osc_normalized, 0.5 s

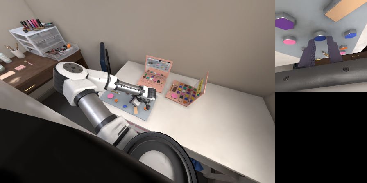R 566 235 33, 8 60 -79, -99 11 -2, 25. Base. Camera 239 32 622, 56 27 -78, 43 -90 0

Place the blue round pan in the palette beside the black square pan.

[0.410, -0.140, 0.230, 0.004, -0.009, -0.548, 0.63, 0.000, 0.000, 0.000]
